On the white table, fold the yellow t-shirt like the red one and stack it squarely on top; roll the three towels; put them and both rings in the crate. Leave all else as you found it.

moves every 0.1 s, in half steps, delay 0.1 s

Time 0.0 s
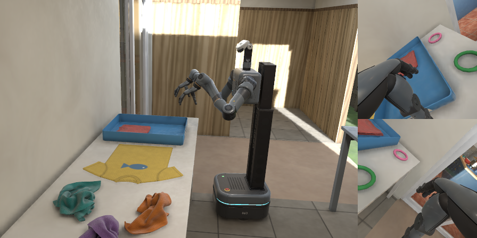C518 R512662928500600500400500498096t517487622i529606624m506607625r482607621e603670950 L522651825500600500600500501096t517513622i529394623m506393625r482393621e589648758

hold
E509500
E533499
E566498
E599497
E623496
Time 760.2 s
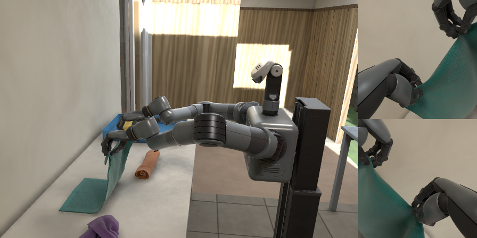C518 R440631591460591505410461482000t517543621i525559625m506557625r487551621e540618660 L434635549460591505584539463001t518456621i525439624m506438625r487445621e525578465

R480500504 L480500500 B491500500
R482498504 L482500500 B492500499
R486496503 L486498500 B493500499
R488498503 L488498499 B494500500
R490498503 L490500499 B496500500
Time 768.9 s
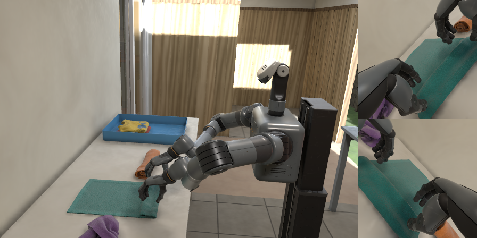C518 R479685587483598501404483479039t517519623i526575625m506575625r485575621e563637667 L477684545483599501592517466041t517482623i526425624m506425624r485424621e529597459

R520494502499500494500 L515492506
Rr500501500 L506498503500500498500
L500500500
hold
R500502500t500503500i500498500m500497500r500498500 L500502498t500498500i500502500m500502500r500503500
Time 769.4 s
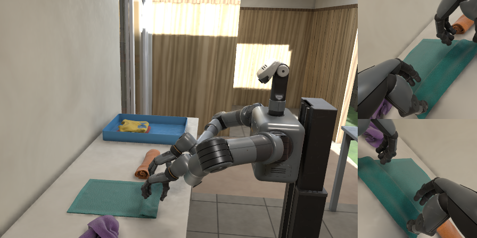C518 R483684588486599501403486480046t517515623i526578625m506578625r485578621e564636669 L480683546486599501593513466046t517484623i526423624m506422624r485422621e529595459

R506518499501500508500t500506500m500498500 L506518499501500508500t500496500i500501500m500500501
R512536499502500518500t500502500m500498500 L512536499500500518500t501490499i500504500m500502500r500505500
R516546498502500522500t500504500i500498500m500499500r500496500 L516546498500500522500t500497500m500504500e492548503
R514544500502500520500t501512498i499493499m500495499e530532499 L516544500502500520500t500496500m500502500r500503500e493546507
R508534501t500502500i500496500m500496500 L510534501t501487497i499508499m500505499e492528505
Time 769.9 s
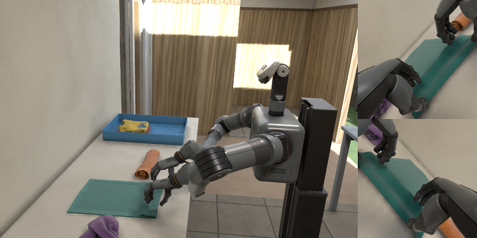C518 R484690587476597502405477480040t517519624i526576625m506576625r485575621e568641668 L482689546476597501591523466036t517477623i526426624m506424624r485426621e528602459

R502522500500498500500t500506499i500496500m500497500r500498500 L502522500500500498500t500500501i500502500m500503500r500501500e496514502
R500518500499500492500t500496501i500500501 L498516498499500494500t500499500i500501500m500502500r500501500e496504500
R500514500499500492500t500502500i500499500r500498500 L498514500499500492500t499506502r500501500
R500514500499500492500t500497501m500499500r500499500 L500514500499500492500t500503500m500502500r500501500
R500514500499500492500t500501500i500498500m500498500r500497500 L500514500499500494500t500501500i500501500r500503500
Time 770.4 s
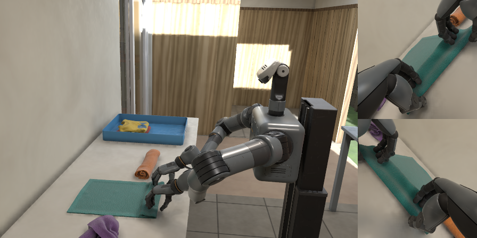C518 R486697587476597502405476479030t517525623i526570625m506572624r485571621e570644668 L482696546476597501591523466030t517475624i526430624m506428624r485428621e527607461

R498508500500500498500t500502500m500499500 L498508500t500497499i500500501m500499500
R496506500500500502500t501509498i500495499m500498499r500495500 L496504500500500502500t501490498i500503500m500501500r500504500
R494506501501500506500t502519495i499489497m500495498r500495500 L494504501501500506500t502480495i499509498m500504499
R494506501501500506500t502521493i499488496m500494498 L494502501501500506500t502479494i499511497m500506499r500502500
R496502500501500508500t502523491i499487496m500492498r500497500 L496500500501500506500t502477491i499514496m500508498r500502500
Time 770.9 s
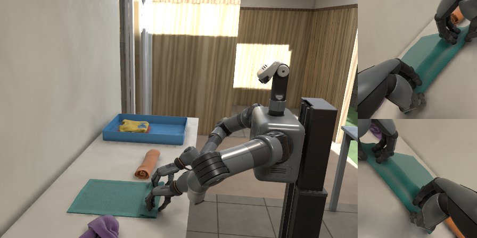C518 R485699587475597502405476479011t518537620i525562623m506567623r486565621e570644667 L482698546475597502591524466013t518462620i525436623m506431624r486433621e526608461

R498500500501500508500t502519492i499488496m500492498r500497500 L498500500501500508500t502481492i499513496m500508498r500503500
R498500500501500510500i499488497r500497500 L498500500501500510500i499510497m500507498r500504500
R496502500501500510500t502514494i499486496m500494499r500497500 L496500500501500512500t502491496m500505499r500505500
R496502502501500512500t502514493i499485495m500493499r500496500 L496502500501500512500t499517508i500495503m500497503r500502500
R496502502500500514500t502515492i499485494m500493498r500496500 L498502500502500514500t499515507i500498502m500499503r500505500
